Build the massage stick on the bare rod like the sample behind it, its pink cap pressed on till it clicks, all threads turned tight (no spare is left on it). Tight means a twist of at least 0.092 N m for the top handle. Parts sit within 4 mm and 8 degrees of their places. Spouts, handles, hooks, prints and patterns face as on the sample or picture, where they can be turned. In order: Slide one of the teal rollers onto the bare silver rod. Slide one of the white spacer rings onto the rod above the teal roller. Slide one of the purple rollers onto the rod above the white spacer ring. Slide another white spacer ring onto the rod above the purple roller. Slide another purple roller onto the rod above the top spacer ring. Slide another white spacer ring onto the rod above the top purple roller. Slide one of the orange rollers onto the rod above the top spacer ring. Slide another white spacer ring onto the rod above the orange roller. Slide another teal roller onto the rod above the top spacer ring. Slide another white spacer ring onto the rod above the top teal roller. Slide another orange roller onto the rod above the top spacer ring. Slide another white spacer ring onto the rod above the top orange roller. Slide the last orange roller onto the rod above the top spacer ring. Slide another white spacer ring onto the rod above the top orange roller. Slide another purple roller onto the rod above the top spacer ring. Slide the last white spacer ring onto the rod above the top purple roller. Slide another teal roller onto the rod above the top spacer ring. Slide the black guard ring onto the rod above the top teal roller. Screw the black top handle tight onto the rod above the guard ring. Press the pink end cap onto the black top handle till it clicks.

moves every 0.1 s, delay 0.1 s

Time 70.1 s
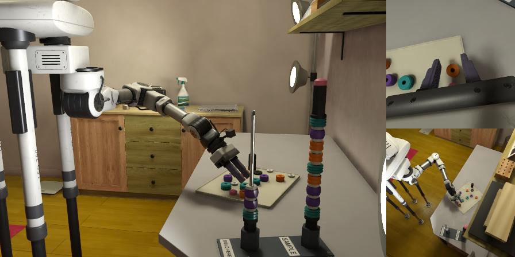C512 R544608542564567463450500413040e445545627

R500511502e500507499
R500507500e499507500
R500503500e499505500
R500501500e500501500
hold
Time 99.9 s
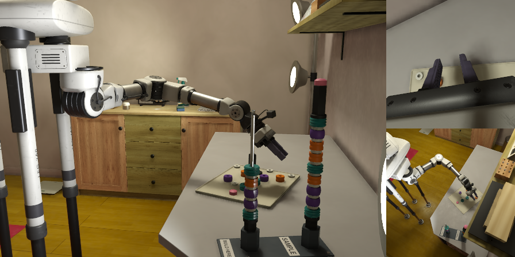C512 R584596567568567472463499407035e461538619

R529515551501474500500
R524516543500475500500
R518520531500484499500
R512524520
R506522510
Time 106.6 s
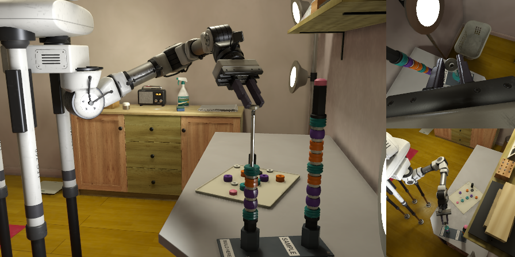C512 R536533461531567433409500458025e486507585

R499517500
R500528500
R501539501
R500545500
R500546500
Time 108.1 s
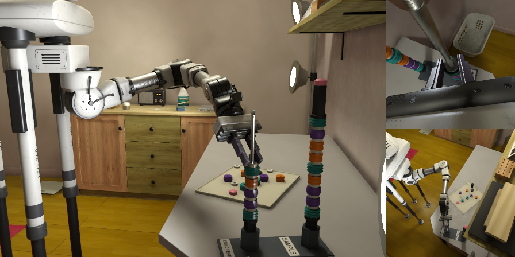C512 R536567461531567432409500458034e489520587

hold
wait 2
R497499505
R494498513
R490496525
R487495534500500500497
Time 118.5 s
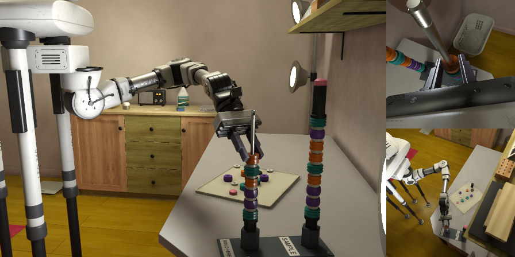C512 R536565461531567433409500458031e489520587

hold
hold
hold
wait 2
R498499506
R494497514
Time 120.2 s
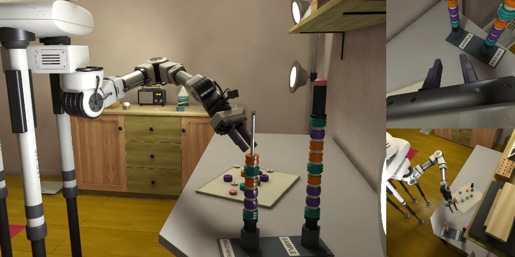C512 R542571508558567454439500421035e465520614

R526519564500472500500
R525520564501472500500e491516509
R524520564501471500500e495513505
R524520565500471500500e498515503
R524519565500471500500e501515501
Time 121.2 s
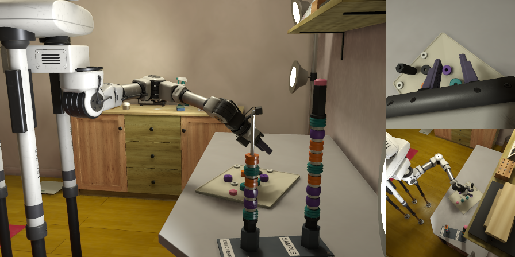C512 R570593581567567533545499410035e462540618

R517519556501472501500e521513485
R514519548501473500500
R512522535500482500500
R509525524500492500500
R505523513
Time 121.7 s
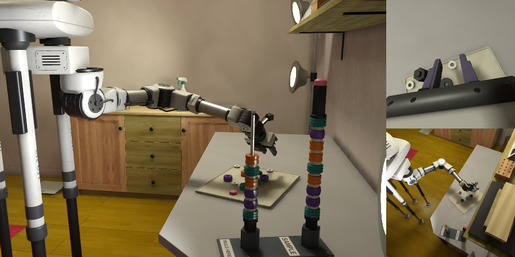C512 R578603606548567557577500436035e470546612

R502518504
R501512500
R501507499
R500503499500500500500
hold
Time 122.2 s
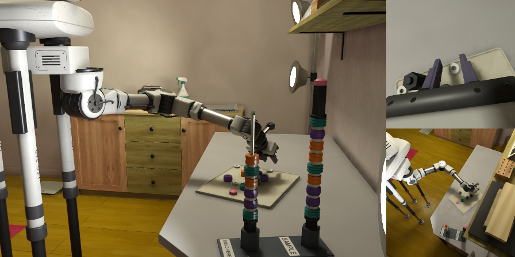C512 R579612610547567558578500438035e471551611

R500500500
hold
R500501500
R501505500
R501510500
R500514500
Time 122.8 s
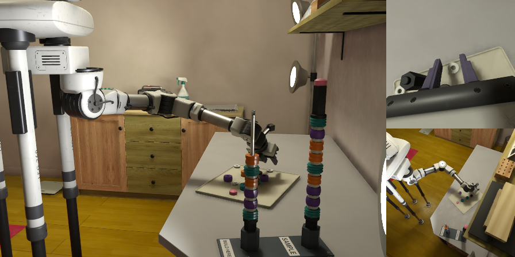C512 R580613610546567558578500438035e471551611

R500516501
R501513501
R500510500
R500507500
R500504500500500500465
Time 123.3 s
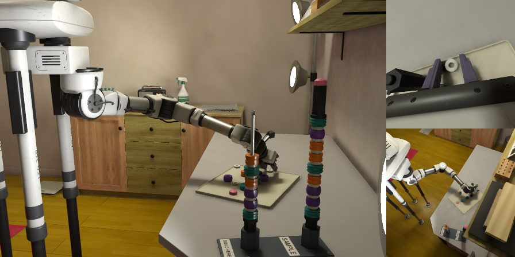C512 R580620610546567558578500438035e472555610

hold
hold
hold
hold
hold
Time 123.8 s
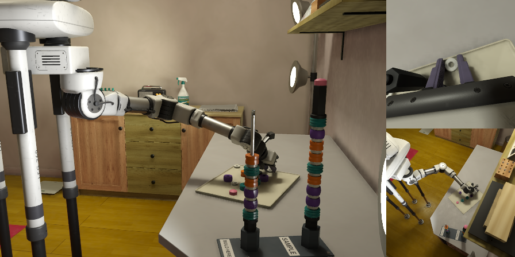C512 R580621610546567558578500438025e472556609

R500499500
R500494500
R500486500
R499472498
R498463495500501500500
R496462488500506500500
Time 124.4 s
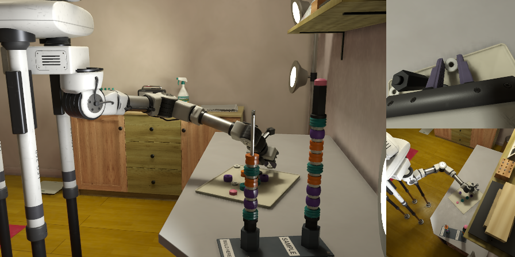C512 R579612609547567558578500438025e471550611

R494468480500513500500e488477512
R492472471500522500500
R490474462500530500500
R488475455499533500500
R486473451499534500500
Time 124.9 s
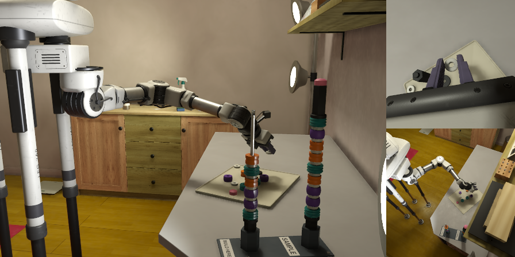C512 R576597597562567541555500417025e462541618

R485472450500534500500e476477512
R484473449500535500500e480474508
R483473449499535500500e481472506
R482472449499535500500e485472503
R481472450499534500500
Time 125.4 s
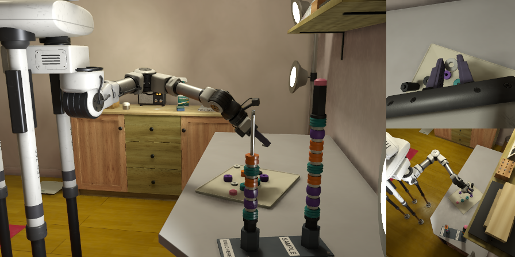C512 R567583570574567497495500400025e450529624

R481471449499534500500
R480472450499534500500e500493498
R480471450499533500500
R479469449499525500500
R478468447500515500500
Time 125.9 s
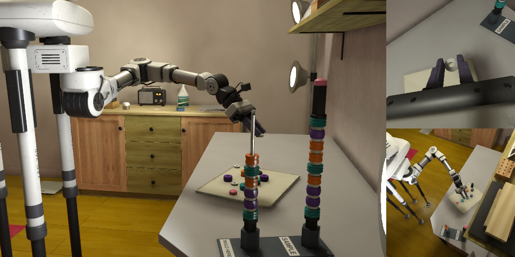C512 R555568543558567454438500422025e448521624

R477467445500511500500
R477467446500510501500
R478467447499510500500
R477467446499511500500
R477467446500511500500
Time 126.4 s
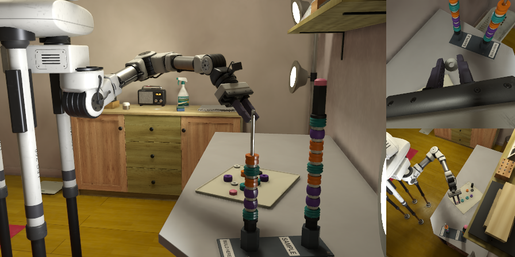C512 R541548511545567441420500440025e458512615

R477467447500510500500
R478469448499510500500e529498476
R480471451500510500500e530501475
R489480456500508500500
R497488462e524498474
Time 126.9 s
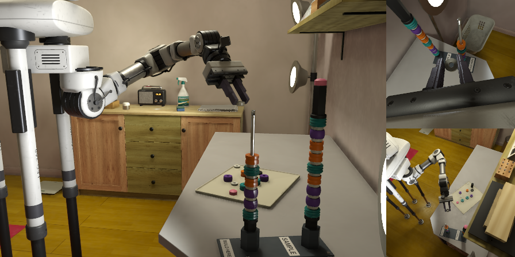C512 R530531484533567434410500456025e473507602

R502495473499501500500e522508480
R504499483
R504501490
R503502494
R502501497
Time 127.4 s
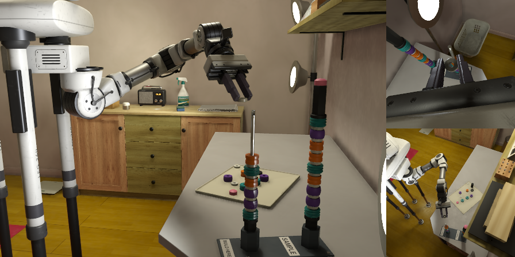C512 R531530472531567432409500458025e479508595

hold
hold
hold
R502500494
R506501487
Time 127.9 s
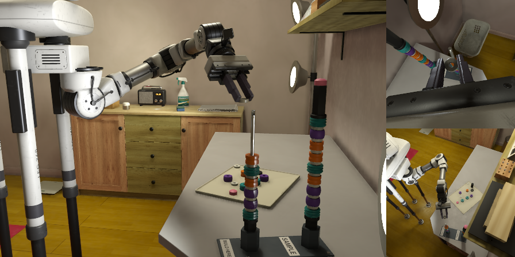C512 R531530471531567432409500458025e480508594

R509502480
R511503476
R509505481
R505508490500500500500
R501508497
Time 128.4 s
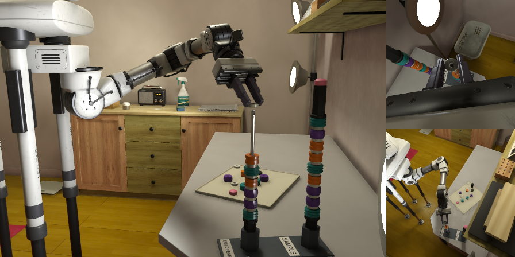C512 R536532461531567433409500458025e485507586

R500509500
R500514500
R500521500
R500533501
R500541501
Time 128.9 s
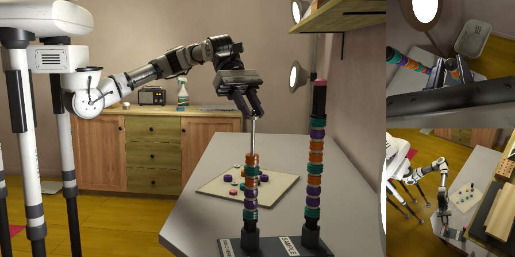C512 R536540461531567432409500458025e486510586

R500541500
R500535500
R500524500
R499515500
R499509500
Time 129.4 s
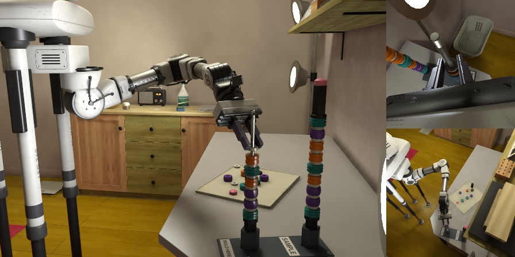C512 R536558461531567432409500458025e488517587

R500505500500500500518
R500502500
hold
hold
hold
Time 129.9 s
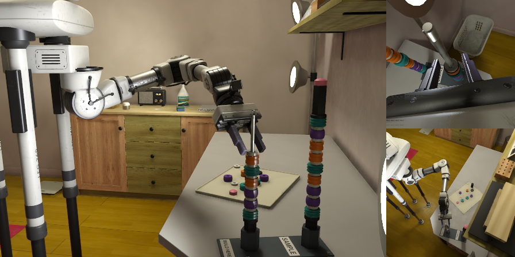C512 R536560461531567432409500458043e488518587

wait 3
R498499506
R494498514
R489496526
R486495536500500500497
R489499544500497500500
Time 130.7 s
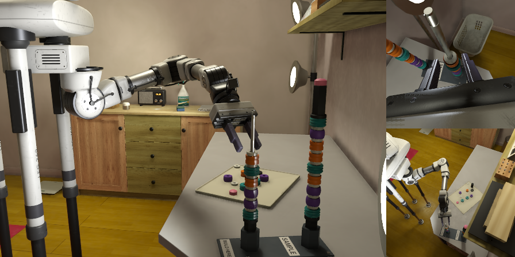C512 R533559467531567432409500458043e484517593

R494506549500494500500
R503515555500490500500
R510521559500486501500
R513523561501485501500
R513523562501485500500
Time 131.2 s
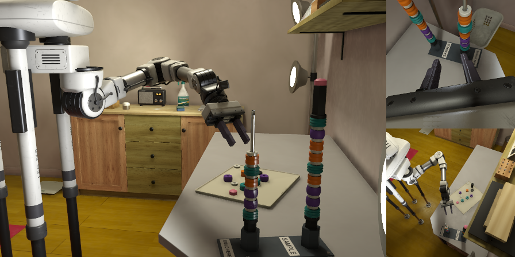C512 R532564495541567438417500445040e466520612

R512524562500485500500
R513524562500485500500
R513524562500485500500
R512524562500485500500
R512524563501485500500e471512512
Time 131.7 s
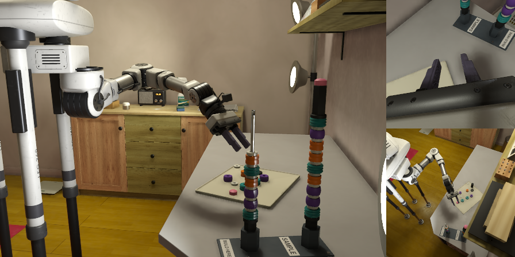C512 R540577529557567451435499424040e447526625

R512523563501485500500e474510509
R512523563500485500500e475511508
R512524563500485500500e479515506
R512524563500485501500
R511524562500485500500
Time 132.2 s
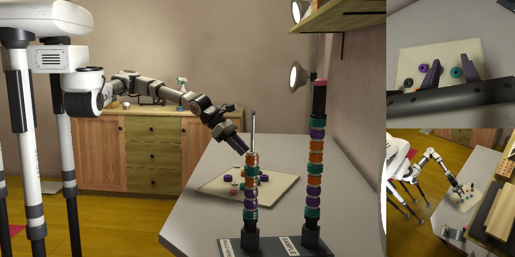C512 R546590563568567469459500409040e432534631

R511523560501484500500
R510524555501484500500
R507527541500489500500e496519500
R504528526500495500500
R502524513
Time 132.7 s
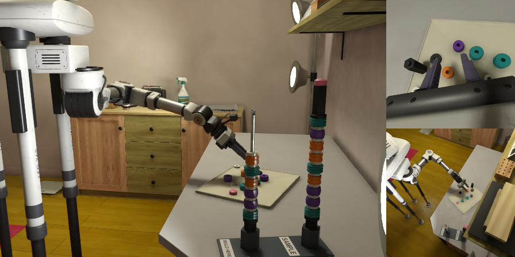C512 R552603593573567487484499401040e426544632

R501518505
R500511501
R500506500
R500503500
hold
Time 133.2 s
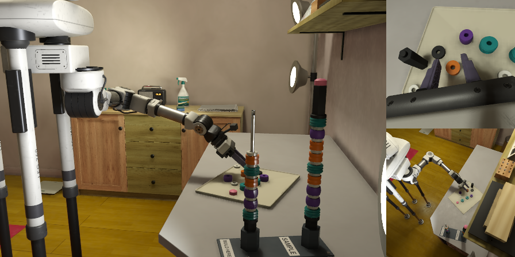C512 R553612596573567489485500401040e426550632

hold
hold
R500504500
R500509500
R500513500
R500515500
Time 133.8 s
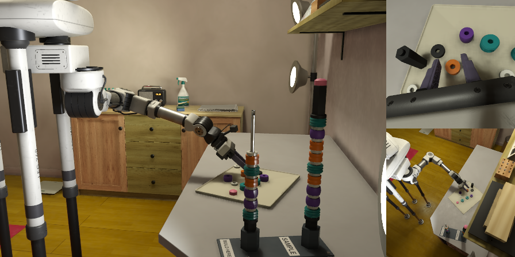C512 R553615596573567489485500401040e426553631

R500513500
R500509500
R500506500
R500504500500500500460
hold
